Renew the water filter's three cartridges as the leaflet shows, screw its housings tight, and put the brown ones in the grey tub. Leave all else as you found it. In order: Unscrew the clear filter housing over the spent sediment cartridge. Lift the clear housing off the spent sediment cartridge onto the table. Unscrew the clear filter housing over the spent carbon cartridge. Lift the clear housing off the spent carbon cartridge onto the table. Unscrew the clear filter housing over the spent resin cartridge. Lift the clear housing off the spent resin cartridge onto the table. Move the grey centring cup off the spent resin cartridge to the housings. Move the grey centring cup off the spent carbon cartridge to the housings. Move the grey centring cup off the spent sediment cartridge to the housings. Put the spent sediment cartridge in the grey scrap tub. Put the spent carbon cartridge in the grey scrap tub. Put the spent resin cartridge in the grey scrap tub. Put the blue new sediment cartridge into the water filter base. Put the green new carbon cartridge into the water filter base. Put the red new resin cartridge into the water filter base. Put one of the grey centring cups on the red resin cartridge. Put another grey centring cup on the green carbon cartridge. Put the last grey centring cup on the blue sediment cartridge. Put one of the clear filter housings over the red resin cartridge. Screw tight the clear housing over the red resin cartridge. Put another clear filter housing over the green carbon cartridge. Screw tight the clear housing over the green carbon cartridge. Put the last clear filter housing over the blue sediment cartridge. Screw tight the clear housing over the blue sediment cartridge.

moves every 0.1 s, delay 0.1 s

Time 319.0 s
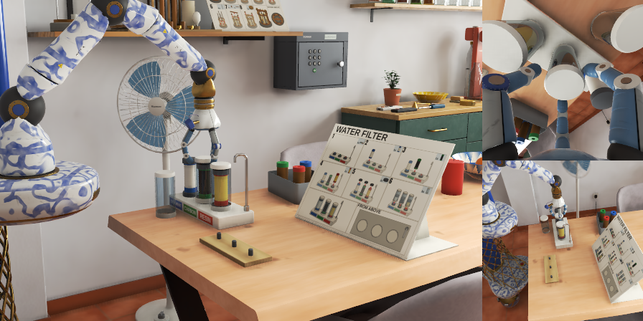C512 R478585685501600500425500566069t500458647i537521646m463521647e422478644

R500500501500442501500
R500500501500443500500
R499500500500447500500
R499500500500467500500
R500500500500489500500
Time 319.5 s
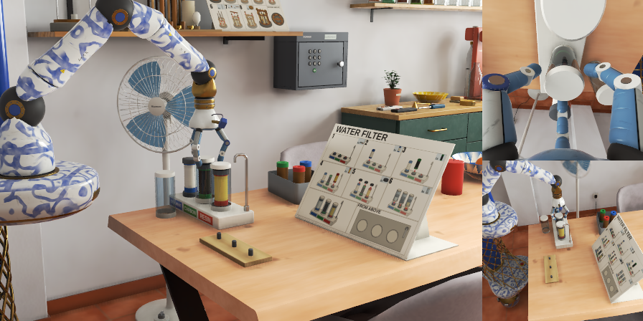C512 R477585685500600500402500478069t500458647i537521646m463521647e426481637

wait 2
Rt500503500i498499500m503499500
R500500500500501500500t500508500i493496500m508496500
Rt500504499i496498499m505498499
R500499500500501500500t500515496i481489495m518489494
Rt500503500i500501500m500500499
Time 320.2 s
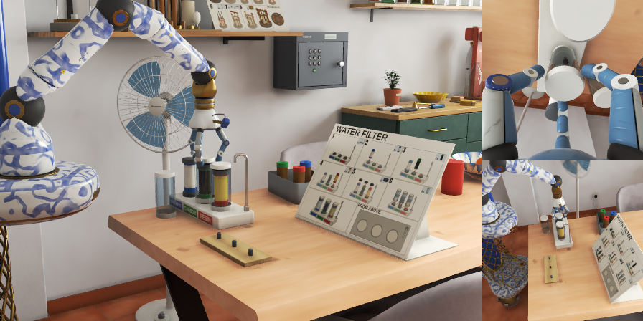C512 R477585685500600500403500477059t500463646i533519646m468519647e426481637

R500499500500505500500t500503501i501501501m499500500
R500499500500524500500t500509498i485492496m515492496
R500500499500544499500t500522491i468482485m531482485
R500500499500552499500t500530485i459477475m540477476
R500500499500554500500t500527488i463480479m536479480
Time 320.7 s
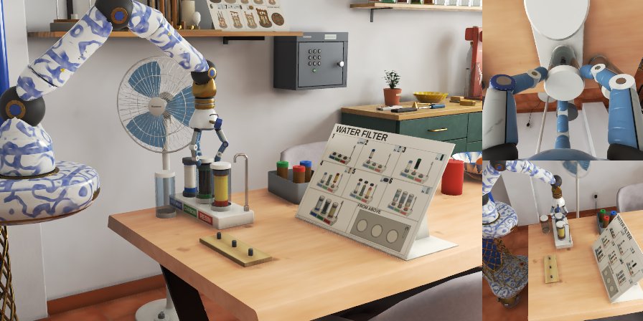C512 R477585685500600500403500523052t500468646i531517646m470517646e424479641

R500500499500554500500t500524489i466482482m533481483
R500500500500554499500t500522491i467483484m531482485
R500500500500554499500t500521491i469484485m530483486
R500500500500554500500i469484486m529484487e492497516
R500500500500554500500t500520492i470485486m528484487
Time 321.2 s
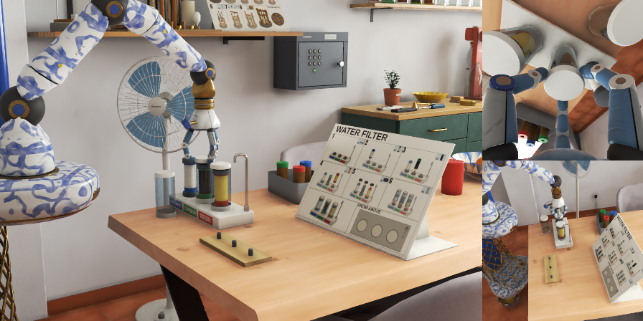C512 R477585685500600500470500596052t500468646i531517646m471517646e420477648

R500500500500553499500
R500500500500554499500
R500500501500555500500
R500500501500554500500
R501500501500554500500
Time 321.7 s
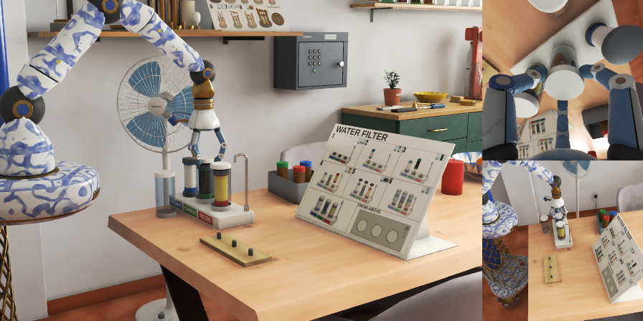C512 R477585685500600500567500574052t500468646i532516646m471517646e416477655

R501500501500554500500t500522491i468486485
R501500501500554500500
R501500501499554499500t500523491i467486485m529485487
R501500500499554499500m530485486
R501500500500554500500
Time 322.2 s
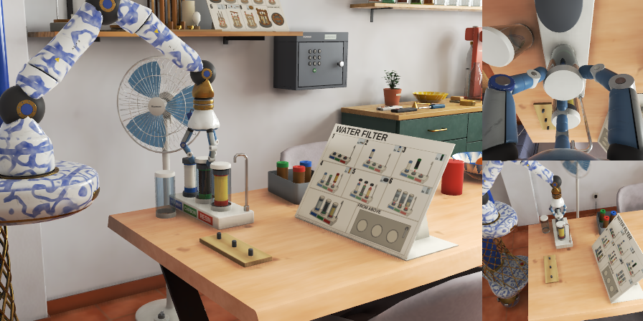C512 R477585685500600500598500480052t500467646i531517646m470516646e413477663

R501500500500554500500
R501500500500554499500
R501500500500554499500e493504516
R501500500500554500500
R501500500500554500500
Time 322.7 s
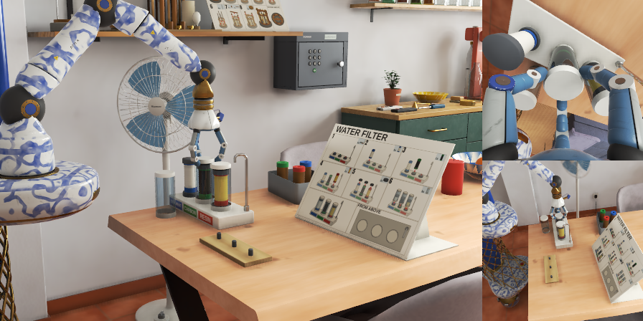C512 R477585686500600500532500405052t500467646i530517646m470516646e410479670

R501500500500553500500i469485485m531486486
R501500500500554500500
R501500499499554499500
R501500499499554499500
R501500499500554500500t500521492i470486486m529485487
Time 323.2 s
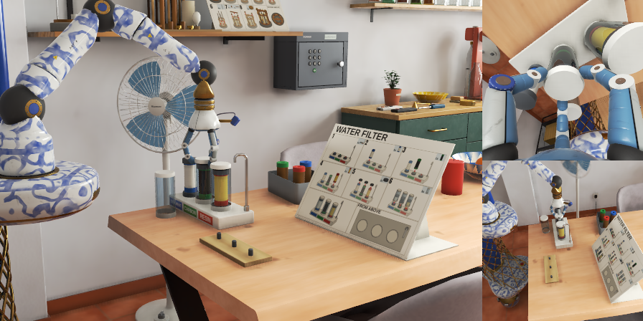C512 R477586686500600500435500424052t500468646i531516646m471518646e407483678

R501500499500551500500
R500500499500532500500i467491486m525480487
R499499499500512500500t500519493i464498487m519473488
R500499498t500518493i463503488m514469490
Rt500517494i465506489m513468490
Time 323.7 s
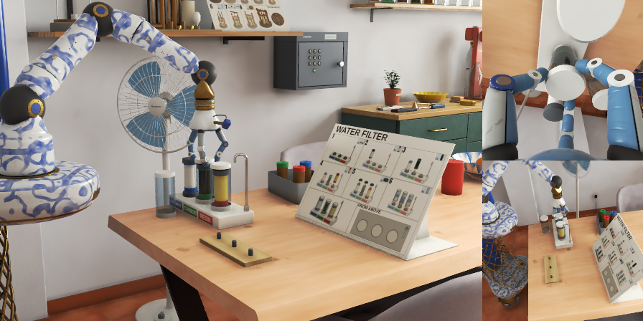C512 R478586686500600501404500472052t500469645i534507645m477527645e406485681

Rt500516494i466508489m512467490
Rt501515494i468509490m511467490
Rt500508498i484501496m509485496
Rt500501500i501499500m501500500
R499499501500502500500t500499500i502500500m501501500
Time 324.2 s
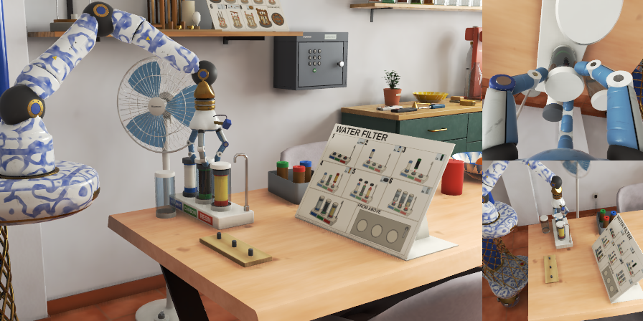C512 R478586685500600501404500471053t500468646i534507645m475528646e406485681

Rt500499500m499500500
R499496500t500498500i501502500m498500500
R499490500t500498500i501502500m497500500
R499484500499497500500t500492500i505507500m492499500
R500479499499491500500t500491500i504510500m491496500
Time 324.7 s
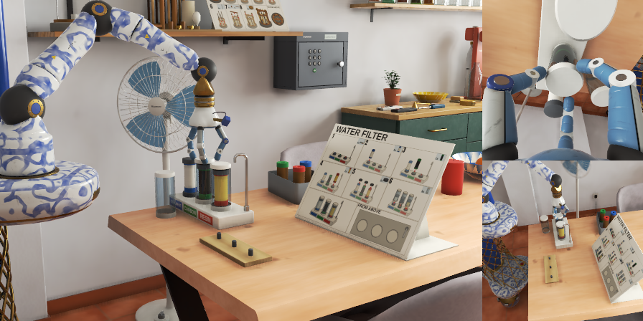C512 R477582686500600500404500470061t500464646i537510646m471528646e404483680

R498479499500477500500t500493501i501510501m492495501
R495484498500459500500i499507501m495496501e495487487
R491489498500448500500m498497500e494486485
R487493498500444500500i499502500m499498500
R485496497500443501500i499501500
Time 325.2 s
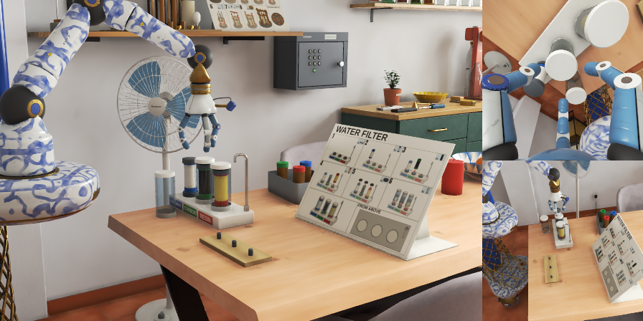C512 R473574685500600500452500412071t500457647i538521647m463522647e401475673

R485499496500444501500
R484502497500444500500
R484502498500444500500
R484502497500444501500
R485503497500443501500
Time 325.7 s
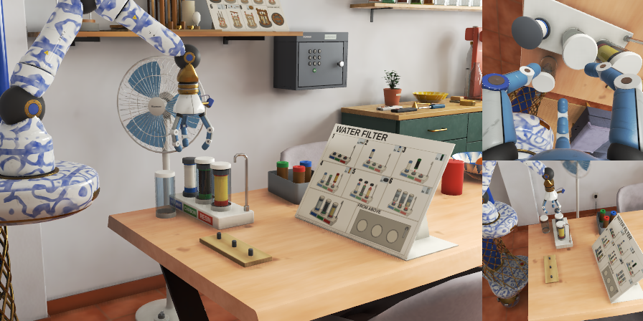C512 R465574683500600500555500417071t500457647i538521647m463522647e399469663

R485503497500444500500
R485504497500444500500
R485504497500444501500
R485505498500444501500
R485506497500444500500
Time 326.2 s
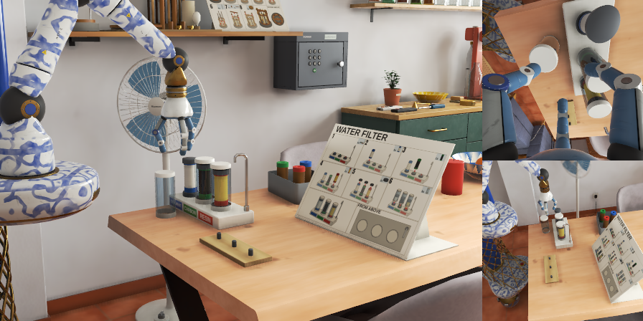C512 R456577682500600500599500510071t500457647i538521647m463522647e397465655

R486507497500444500500
R487509498499444501500
R488510498499444501500
R490511498500444500500e502499496
R491512498500444500500
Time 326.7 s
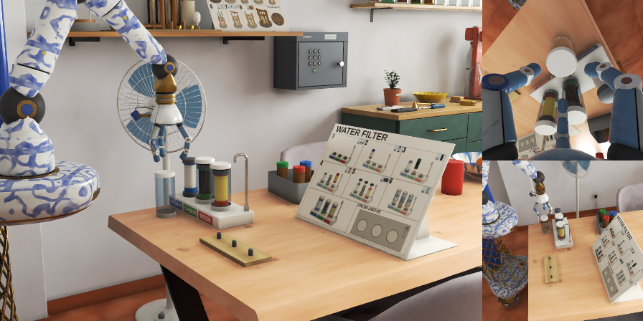C512 R449582680501600500538500593071t500457647i538521647m463522647e397464650

R493510499500457501500
R498504499500480501500
R499501500500495500500
R500500500
hold
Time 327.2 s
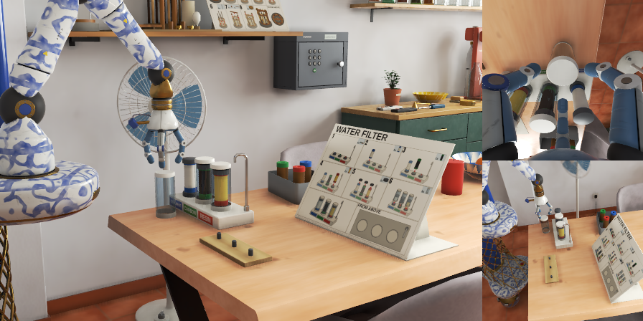C512 R448585680500600500499500600071t500457647i538521647m463522647e399464649

R501505500
R500514501
R500520501
R501520500
R500517500
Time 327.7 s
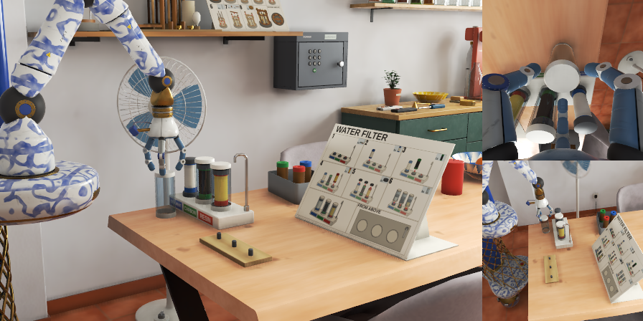C512 R448592681500600500499500600071t500457647i538521647m463522647e404467652

R500513500
R500507500
R500503499
hold
hold
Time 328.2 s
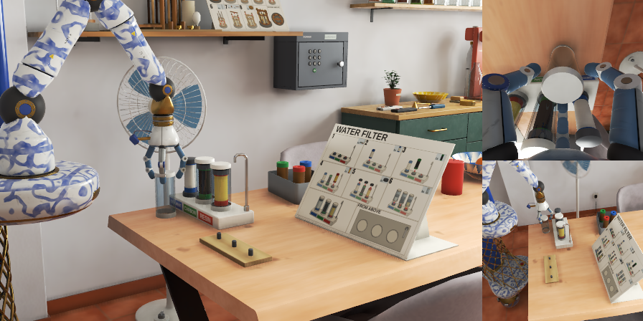C512 R448596680500600500499500600071t500457647i538521647m463522647e406469653

hold
Rt500506500i495498500m505497500
R500500500500499500500t500512500i490495500m510494500
Rt500509500i493496500m507496500
R500499500t500509498i488493497m512493497
Rt500519492i476486489m524486489
R500498500500499500500t500530486i464479479m536479479
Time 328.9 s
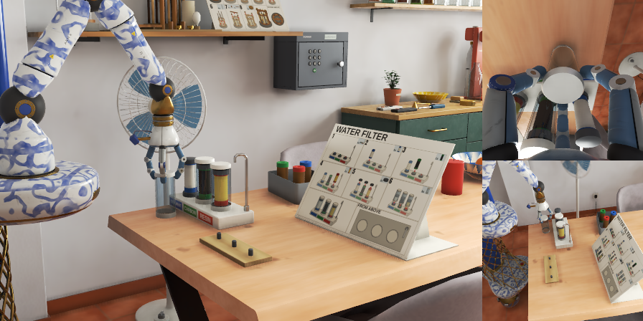C512 R448596680500600500498500600054t500466647i531518646m470518647e406469653

R500492500t500528487i465480480m535480480
R500484500500498500500t500528487i464479479m536479479
R501475501500487500500
R503466504500473500500m536478478
R505461508500459501500
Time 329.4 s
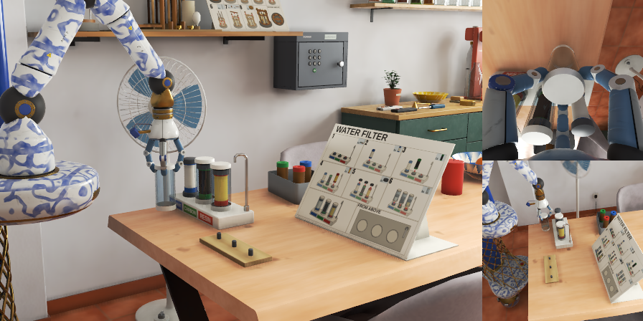C512 R448587681501600500483500599051t500468645i530518646m471517646e401465649

R508458511500448501500
R510457514500444500500t500528487i463479478m537478478
R511457516500444500500
R512458517499445500500
R513460518500445501500e502501501
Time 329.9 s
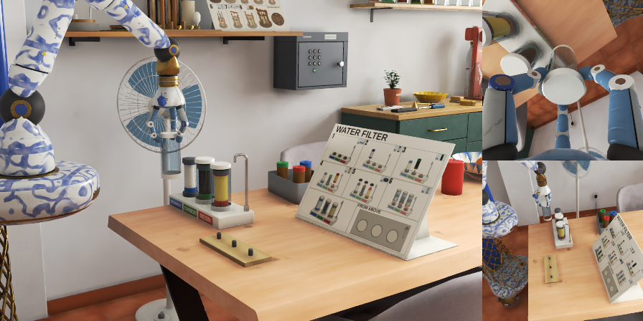C512 R453564688500600500408500540051t500468645i530518646m471517646e397462643

R515467521500448501500e509505504
R517475525500452500500
R518487526500457500500
R516497523500462500500
R511509516500469500500e525514499
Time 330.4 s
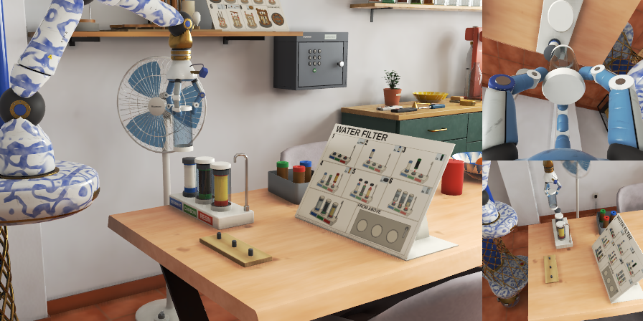C512 R462550701500600500413499451051t500468645i530518646m470517646e406468647

R505517508500476500500e530516486
R503511502501487500500e521511485
R501503501e507503493
Re500500498
hold
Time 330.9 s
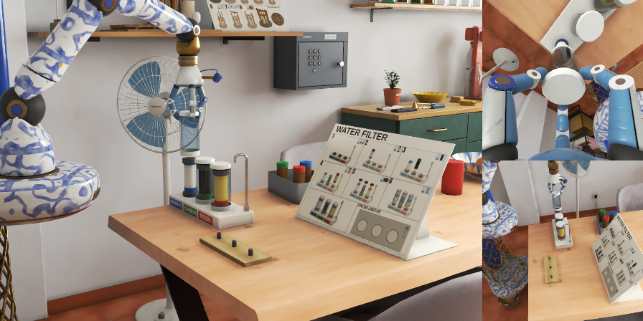C512 R464555704500600500431500428051t500468645i530518646m470517646e415472643

R500500499
R501504500
R502508501500500501500t500528488m537479478e509507499
R502510501e511508497
R501510500500500501500e508506497
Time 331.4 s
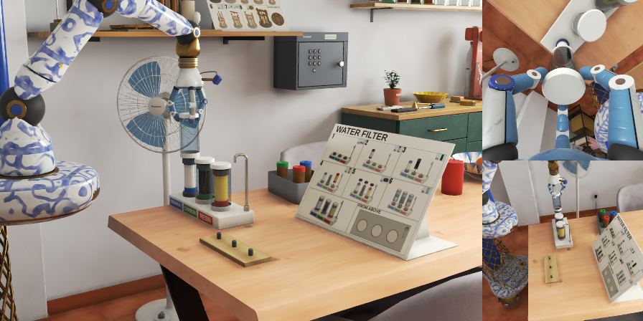C512 R465558704499600500431499428051t500468645i530518646m471517646e418474642

R499505500e504502498
hold
hold
hold
R500508500
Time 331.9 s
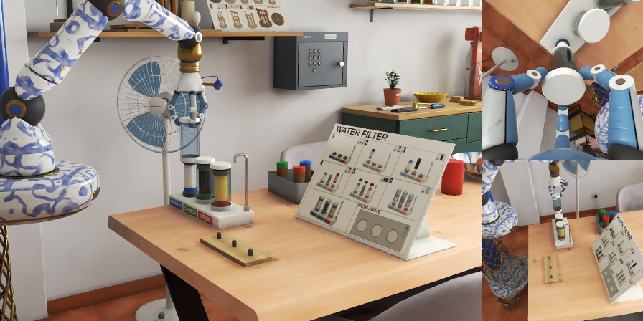C512 R465560704498600500431499428051t500468645i530518646m471517646e419475642

R500517500
R500525500
R500530500
R500533499
R500533500
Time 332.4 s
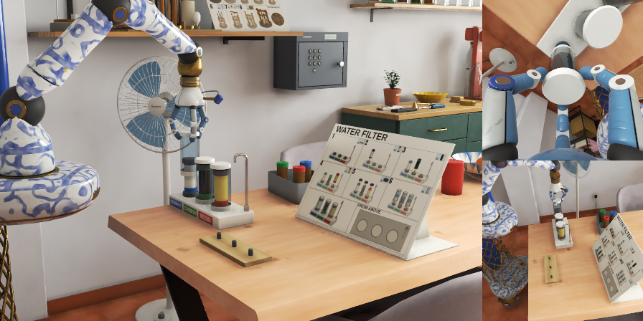C512 R465574704498600500431498428051t500468645i530518646m471517646e424479643

R499526500
R500518500
R500513499
R500510500501504500500
R500506500500524499500
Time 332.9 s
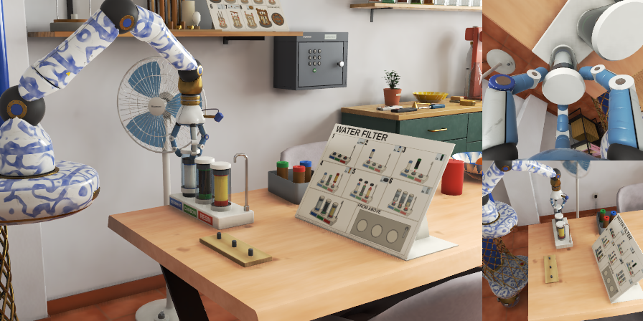C512 R465585704498600500429498430051t500468645i530518646m471518646e427483644

R500501499500546499500
R501501499500556500500t500526489i463479479m537479478
R501501499500558500500
R501501500500559500500
R500501500500559500500
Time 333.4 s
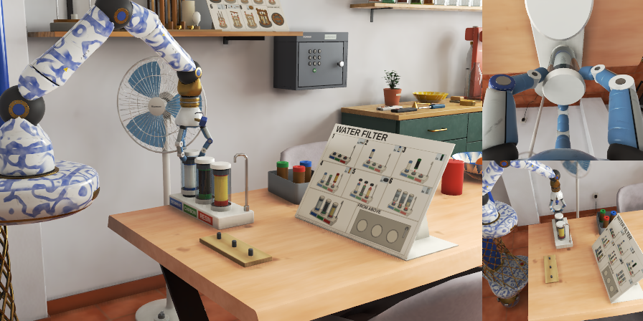C512 R465585704499600501402499522051t500468645i530518646m471518646e422479650

R500501499500558499500
R500501499500558499500
R500501500501558500500
R500501500501558500500
R500501500500558500500
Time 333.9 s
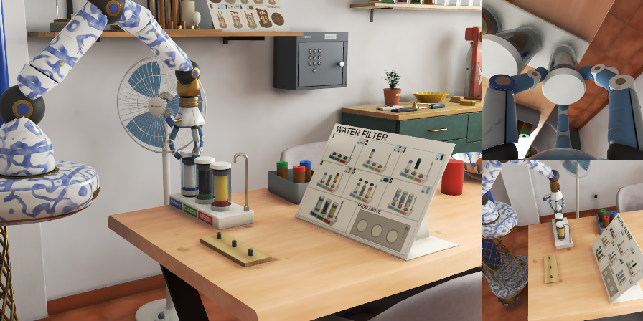C512 R465586704501600502476498597051t500468645i530517646m471518646e416476657

R500501500500558500500
R500501500500559499500e487499517
R500501500500558499500
R500501501500558500500
R500501501500559500500
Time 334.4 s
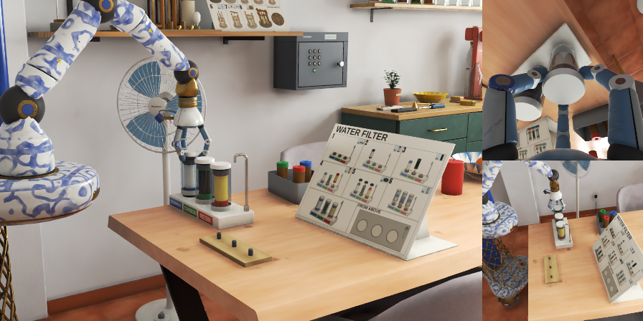C512 R464586704501600500576499565051t500468645i530517646m471518646e410476665

R500501501500558499500i462481479
R500501501500558499500
R500501501500558500500
R500501501500558500500
R501500501499558500500
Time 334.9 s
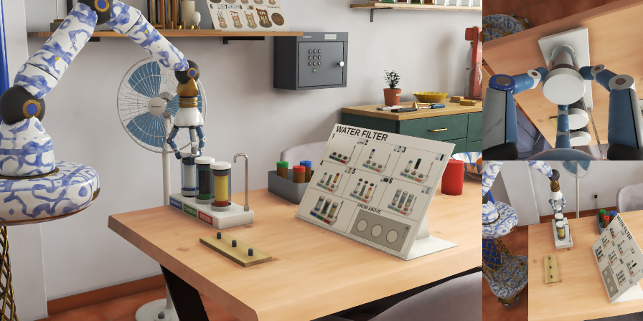C512 R464586704500600499592500462051t500468645i530518646m471518646e405477672

R501500501499558500500
R501501501500558499500
R501500501500557499500e490506517
R501500501499557500500
R501501500499558500500
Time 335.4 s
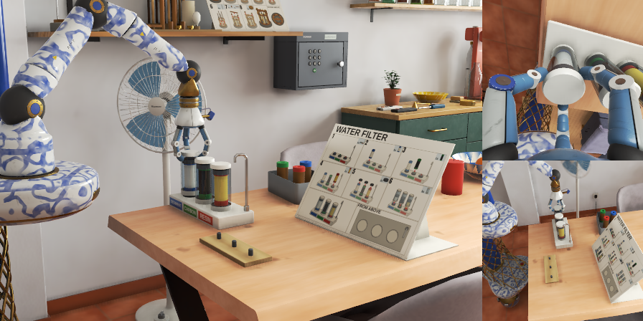C512 R464586704499600499507499400051t500468645i530518646m471518646e401480680

R501500500500558500500
R501500500500557500500
R501501500500557500500
R501501500500554500500
R500500500500533500500
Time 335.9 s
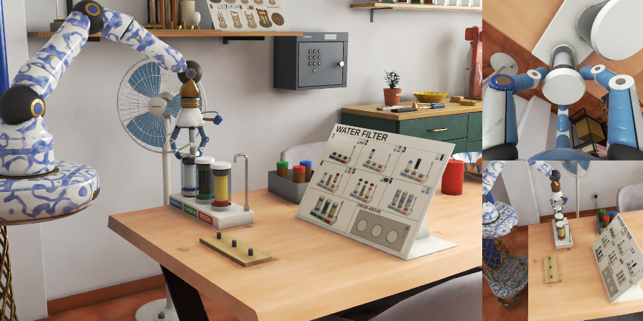C512 R465586704499600501415499448051t500468645i530518646m471518646e397484687

R500500500500511500500
hold
hold
R500500500499499499500t500520492i470485486m528483486
Rt500507498i489495497m510494497
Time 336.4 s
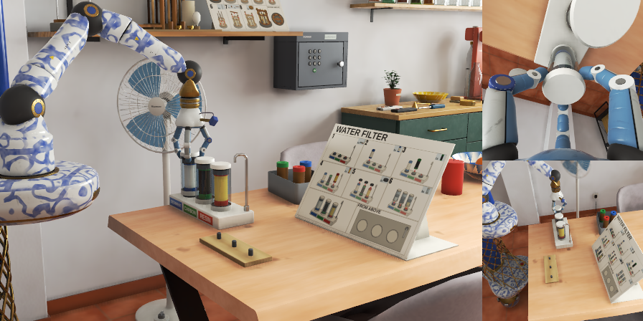C512 R465586704499600500410500456051t500468645i530518646m471518646e396484687

R500500501500499499500t500499500i501500500m500501500
Rt500499500i501500500m499501500
R500501500500497500500t500498500i501500500
R500501500500492500500t500498500i501500500m499501500
R500500500500473500500t500494500i504502500m496502500
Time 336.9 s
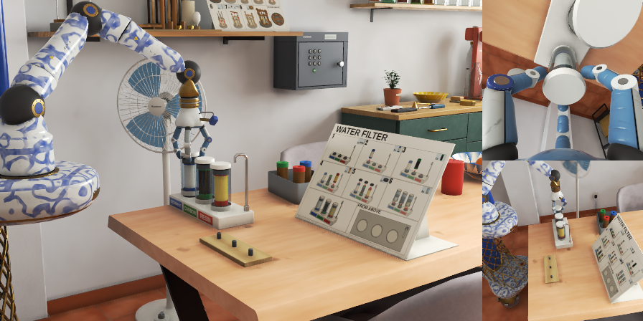C512 R465586704500600500413500450057t500465646i533520646m468519646e396484687

R499499500500453500500t500493500i506502500m494503500
R499499500500445500500t500494501
R499499500500443500500i502501501m497501501
R500498499500443500500
R500499499500443500500
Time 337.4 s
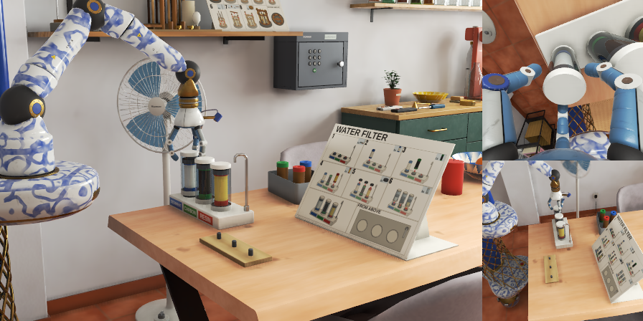C512 R465586704500600500496500400070t500458647i538522647m463522647e400480680

R499499499500443500500
R499499499500443500500
R500499499500443501500e507497489
R500499499500443501500
R500499500500443501500
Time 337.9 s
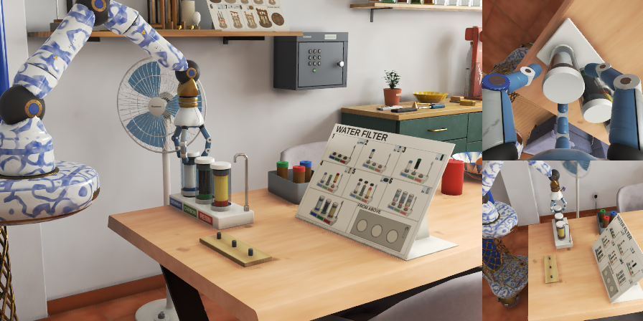C512 R464586704500600500587500451070t500458647i537522647m463522647e405477672

R500499499500443500500
R500499499500443500500
R500499499500443501500
R501499499500443501500
R501499500500443500500
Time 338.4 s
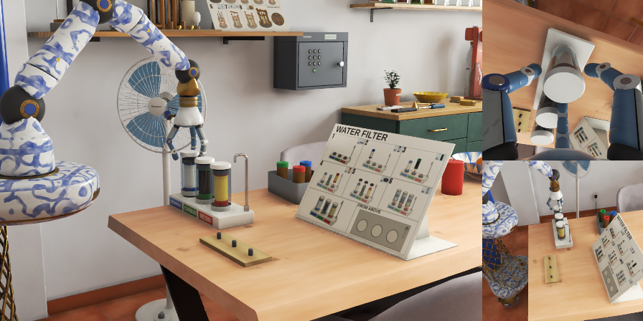C512 R464585704500600500583500555070t500458647i537522647m463522647e410476665

R501499500500443500500
R501499500500443500500
R501499500500443501500
R500499500499444501500
R500499500500444500500
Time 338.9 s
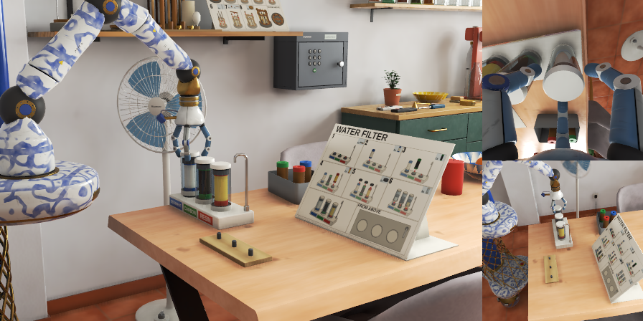C512 R465585704500600499489501599070t500458647i537522647m463522647e415477658

R501500500500443500500
R501500500500443500500
R500499501500443500500e507502491
R500499500500443500500
R499499500500443500500
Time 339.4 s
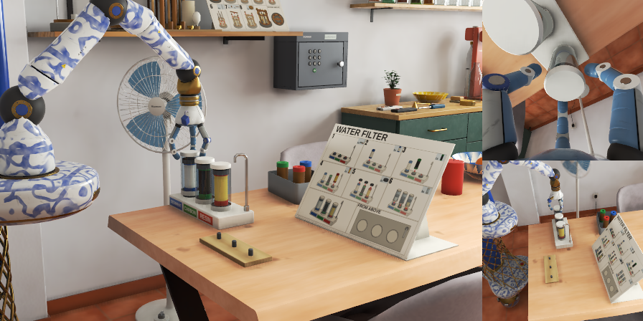C512 R465584704500600500407500536070t500458647i537522647m463522647e419478652

R500499500500443500500
R500499501499443500500
R499499501499443500500
R499500500500447501500
R500500500500468501500
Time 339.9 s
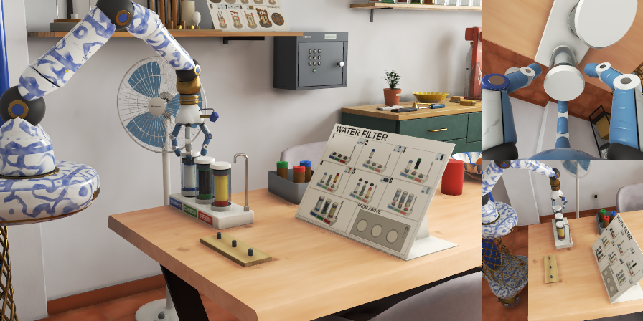C512 R465584704500600500424500435070t500458647i537522647m463522647e425481645

R500500500500490500500
hold
R500499500
Rt500503500i497498500m503498500
Rt500508500i493495500m508495500
